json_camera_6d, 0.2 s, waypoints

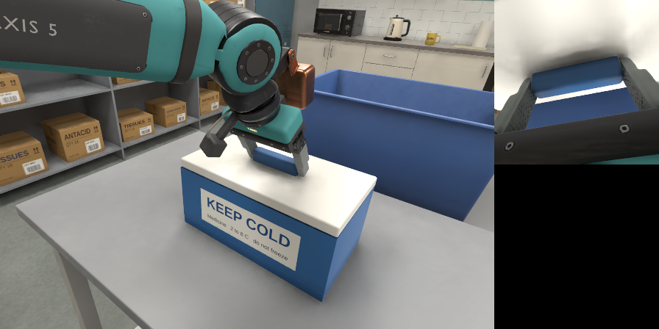R 51 -10 515, 29 55 79, -80 -31 51, 90. Camera 399, 4 -88 -48
{"arm": {"position": [0.051, -0.010, 0.515], "rotation": [-0.525, 0.778, -0.346, -0.800, -0.313, 0.511], "gripper": 0.090}}

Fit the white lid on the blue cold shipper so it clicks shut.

{"arm": {"position": [0.052, 0.002, 0.524], "rotation": [-0.525, 0.776, -0.348, -0.801, -0.313, 0.510], "gripper": 0.080}}
